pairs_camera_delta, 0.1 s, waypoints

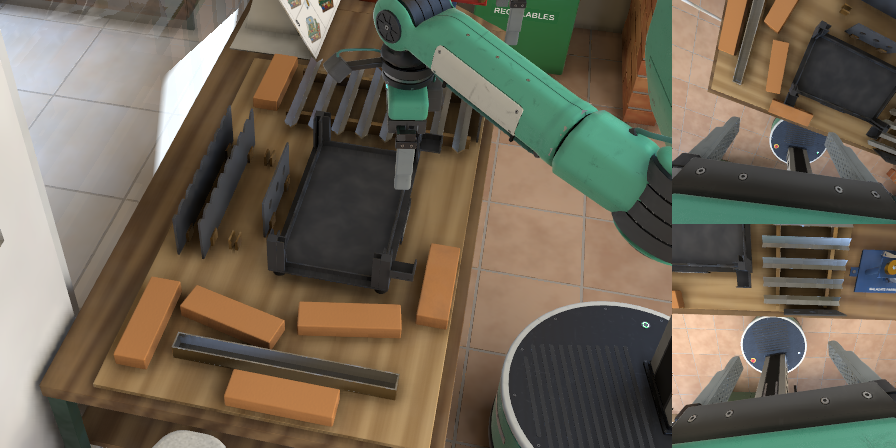R 292 -352 1545, -2 71 70, 1 -70 71, 110. L 87 -99 1212, -2 71 70, 1 -70 71, 110. Base. Camera 1121, 2 -71 -71

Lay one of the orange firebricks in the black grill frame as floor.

R: position x=-2 y=+1 z=-1 rotation rx=+0.2 ry=+0.1 rz=+0.0 | L: position x=-2 y=+2 z=+0 rotation rx=+0.2 ry=+0.1 rz=-0.1 | base forward=+16 left=+30 turn_left=-2.7
